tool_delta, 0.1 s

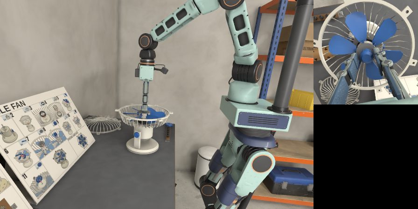R -38 237 861, 0 100 0, 2 0 -100, 38. Base. Camera 449, 2 26 97, 100 -7 0

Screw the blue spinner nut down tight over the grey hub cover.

R499501499500500499501 B500500500
